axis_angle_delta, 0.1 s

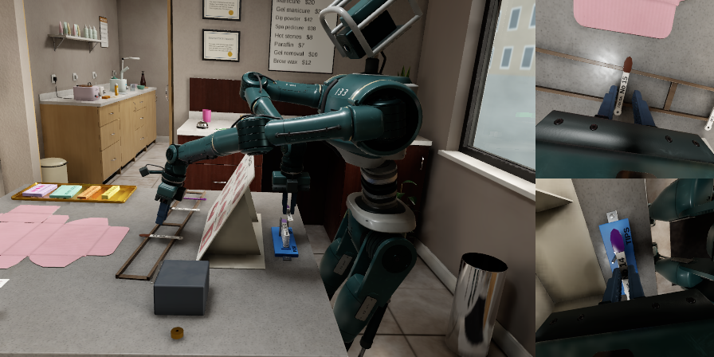R 236 -8 109, -1 -11 -99, -100 -2 1, 12. L 624 12 75, 27 -4 -96, -10 -99 1, 28. Base. Camera 375 1177 547, -6 -96 -28, -100 4 5

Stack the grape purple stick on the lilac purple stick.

right position: 0.2 0.4 -0.3; rotation: 0.00 0.00 -1.00 0.5; gripper: 0.0
left position: 0.0 0.0 0.0
base: 0.0 0.0 0.0
